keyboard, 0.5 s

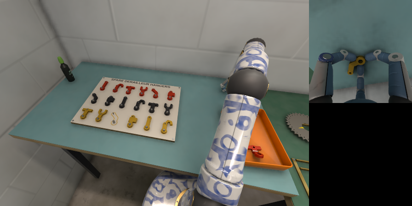R 417 529 565, 0 100 0, -55 0 83, 25, tips 0 -20 132, 18 10 132, -18 11 132. Base. Camera 1509, 0 74 67, 100 0 0

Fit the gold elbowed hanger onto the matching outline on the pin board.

> x22 thumb 0 7 -6 index -12 -7 -9 middle 11 -6 -9
